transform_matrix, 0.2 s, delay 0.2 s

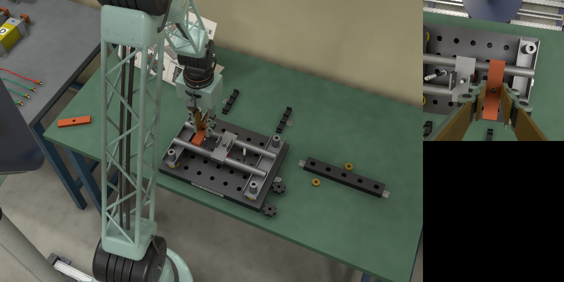R 557 -98 158, -1 0 -100, 33 94 0, 29. Base. Camera -335 -282 1368, 57 10 -82, 12 -99 -4
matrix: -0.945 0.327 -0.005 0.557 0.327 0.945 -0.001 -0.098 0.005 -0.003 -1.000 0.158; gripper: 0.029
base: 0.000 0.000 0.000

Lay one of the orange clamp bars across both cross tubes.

matrix: -0.945 0.328 -0.005 0.558 0.328 0.945 0.002 -0.098 0.005 0.000 -1.000 0.152; gripper: 0.018
